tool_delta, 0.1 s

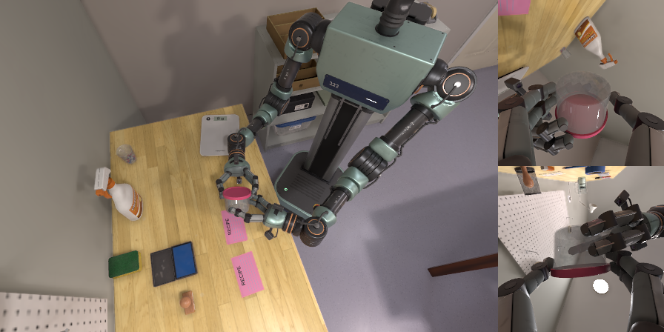R -30 727 312, 5 -26 -96, 100 -3 6, 77, tips 0 -48 146, 12 42 147, -12 50 147. L -23 739 284, -92 4 39, -32 -65 -69, 77, tips 0 50 146, 12 -44 146, -12 -44 146. Camera 907, 1 87 49, 100 -1 0

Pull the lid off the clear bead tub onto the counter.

R500500500500500500485t500511499i500491499m500491500 L501500502500500500493t500496499i500506500m500501500
